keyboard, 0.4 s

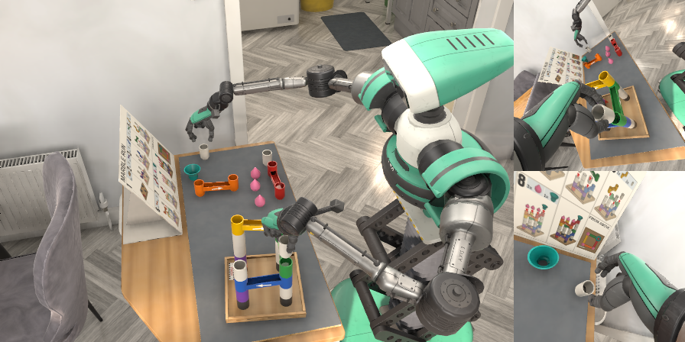R -246 1119 1527, 0 100 0, -99 0 16, 46, tips 15 17 125, 24 77 126, 6 77 125, -10 40 66, -22 39 60. L 37 956 854, 0 100 0, 36 0 -93, 26, tips 14 -25 124, 24 -66 125, 5 -66 125, -10 -43 56, -22 -42 51. Base. Camera 1942, -2 64 76, 100 4 0

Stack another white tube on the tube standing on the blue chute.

R> f22 s2 L> f15 x15
